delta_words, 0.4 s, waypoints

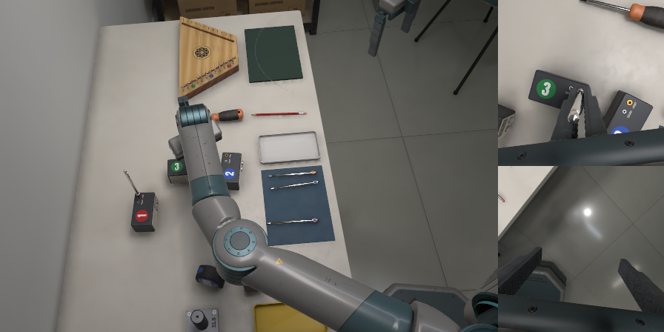R 362 914 945, 0 100 0, 77 0 64, 128. L -190 1055 649, -12 97 21, 86 0 50, 9. Camera 1126, -4 86 51, 100 4 0

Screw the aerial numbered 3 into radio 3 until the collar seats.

R right 0 tipaway 0 L right 1 down 5 near 3 tipnear 1 open 13
